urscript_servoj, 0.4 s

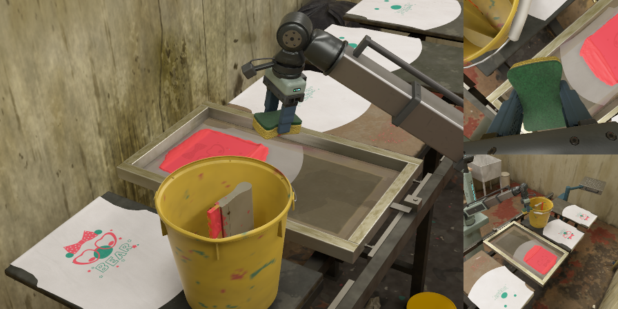R joints -22 124 147 153 -1 -112 141, 706 264 310, 18 6 -98, 86 -48 13, 51. Camera 1 1410 1091, 50 -68 -54, -83 -56 -6
servoj([-0.3863, 2.1589, 0.147, 0.153, -0.0126, -1.9632, 2.4527])
rq_move(117)

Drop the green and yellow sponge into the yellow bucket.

servoj([-0.5084, 2.1374, 0.183, 0.189, -0.0029, -1.9636, 2.3842])
rq_move(124)
